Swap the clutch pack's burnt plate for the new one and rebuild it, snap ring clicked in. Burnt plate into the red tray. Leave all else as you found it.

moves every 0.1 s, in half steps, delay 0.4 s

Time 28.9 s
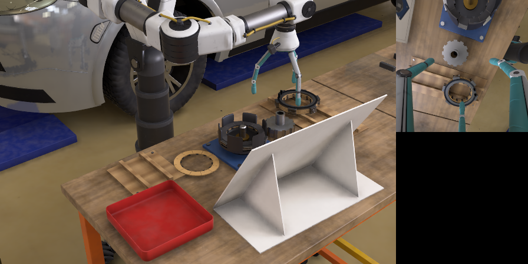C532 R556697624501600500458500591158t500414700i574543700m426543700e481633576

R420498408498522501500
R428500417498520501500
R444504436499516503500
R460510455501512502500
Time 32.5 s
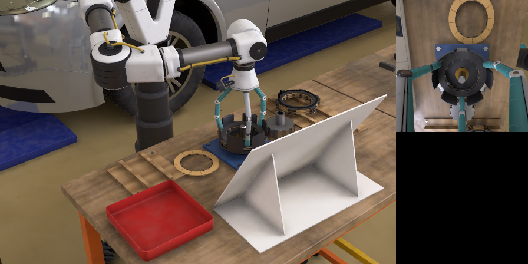C532 R525709588500600500487500599119t500435700i557533699m443533699e442639557

R499504503t500511500i483490500m516491500
R499502503t500513500i481489500m517490500
R499498503t500514500i480489500m519489500
R499496503t500515500i478488500m520488500
R499490503t500517500i477487499m522487499
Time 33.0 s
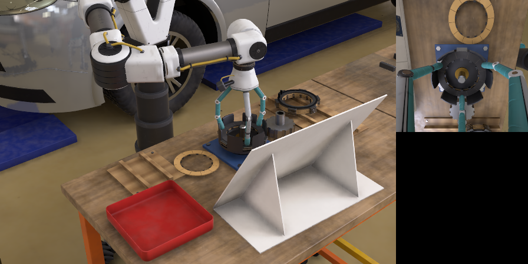C532 R525709589500600500487500599113t500437699i555532699m446531699e442639557

R499484503t500518500i475486499m524486499
R499472503t500519499i474485498m525486498
R499462503t500520499i472484498m527485498
R498450501t500522499i471483498m529484498
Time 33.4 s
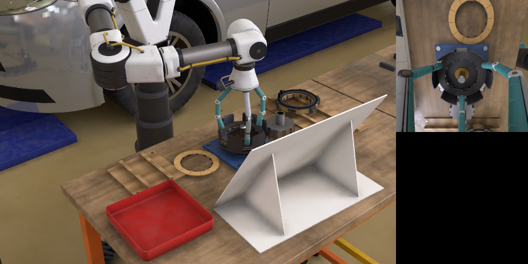C532 R525709588500600500487500599113t500438699i555532700m446531700e442639557

R494444496t500523499i469481497m530483497
R474450479t500524499i468480497m532482497
R452460457t500525499i466480497m533481497
R426476434t500526498i464479496m535480496
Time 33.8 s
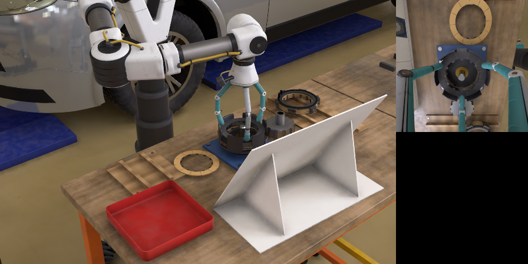C532 R525704588500600500487500599112t500438699i554532700m446531700e442637556

R410488419t500528498i463478495m536479495
R401498410t500529498i461477495m538478495
R399502407t500530498i460476495m539477495
R399502407t500531497i458475494m541476494
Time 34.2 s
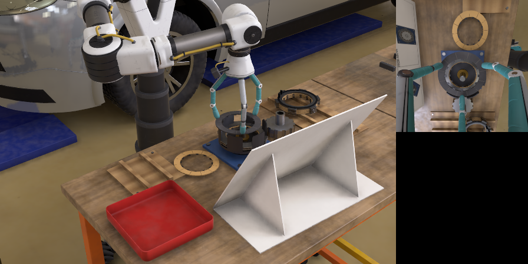C532 R520697584500600499487501599112t500438699i555532700m446532700e438633555

R399502407t500532497i457474493m542475493
R403504405
R406504399
R415506395
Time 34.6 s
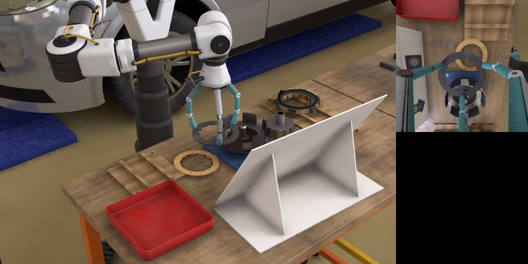C532 R503696568500600500487500599112t500438699i555533700m446532700e418632552

R420508390e430486516
R430510387e443486515
R436512382
R448514381
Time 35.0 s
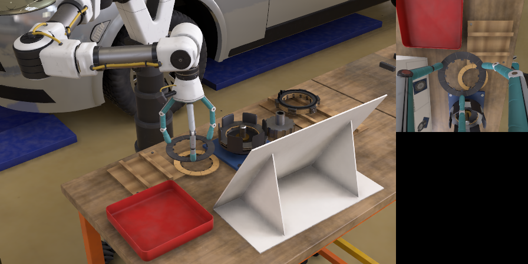C532 R486697551500600500487500599112t500438699i554533700m446532700e399630554

R456518379
R466522385
R473528395
R479534421
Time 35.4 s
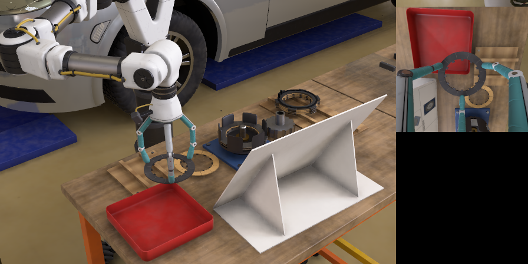C532 R473700531500600500487500599112t500438699i554533700m446532700e389628557

R486536449
R494532478
R499524494
R501512502
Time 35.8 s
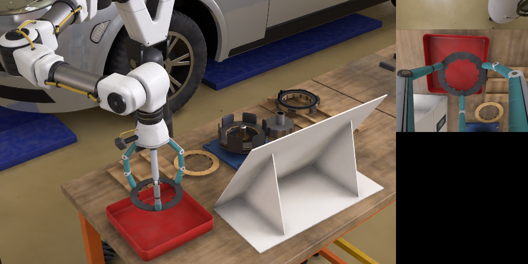C532 R467705511500600501487499599112t500438699i554533700m446532700e389629557

R501504502
hold
hold
R500496504
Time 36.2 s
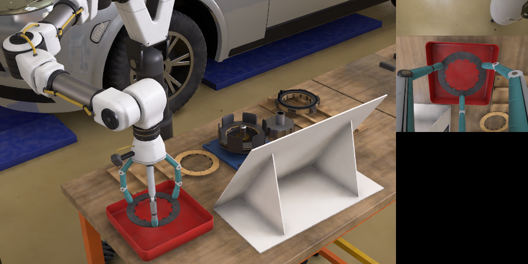C532 R466710506500600500487500599112t500438699i554533700m446532700e392631556

R501496506
R510502511
R516512514
R518526514
R511538508
R504542505
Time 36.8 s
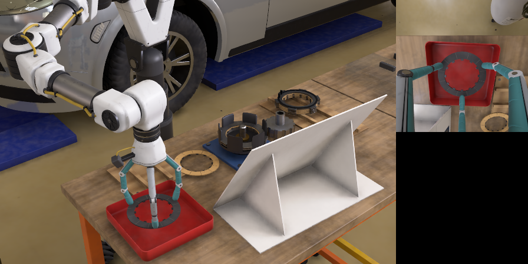C532 R466711506500600500487500599112t500438699i554533700m446532700e392631556

R502538504
R500526504
R499518503
hold
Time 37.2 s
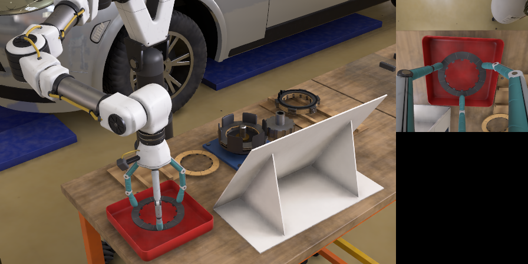C532 R468715508500600500487500599112t500438699i554533700m446532700e393632556

hold
hold
R499500503t500529498i461476495m539477495
R499502503t500516500i477485499m523486499
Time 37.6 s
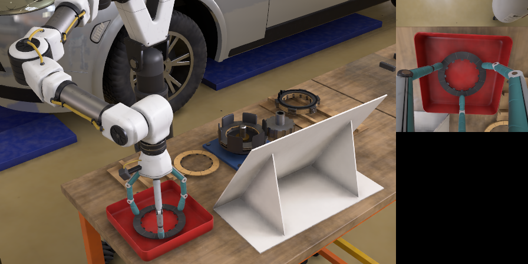C532 R468721508500600500487500599112t500438699i554533700m446532700e394635556

R500500504t500502500i495496500m505497500
R500496504t500497501i502500500m498501500
R499484503t500496501
R499466503i502501500m497502500
R499438503m498501500
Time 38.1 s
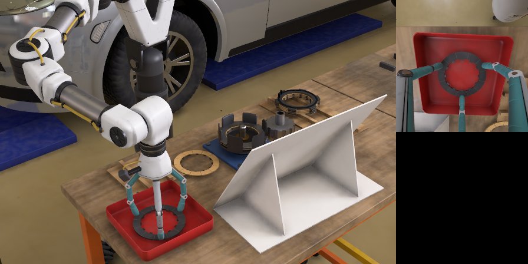C532 R468721508500600500487500599113t500438699i555533699m446532700e394635556

R501416506500496500500
R503402516500486500500m501500500
R507402532501474502500t500501500
R513418563499466503500e487470500
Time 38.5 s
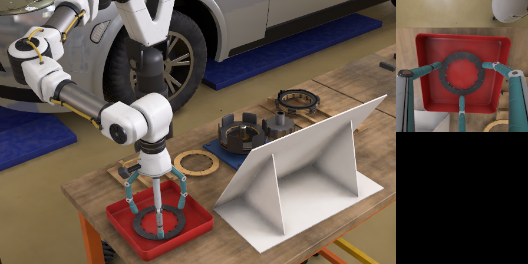C532 R468719508500600500487500599118t500434700i556533700m443533700e394634556

R520438591499460503500
R525462615499458503500
R531478627500456504500
R535490632502456504500
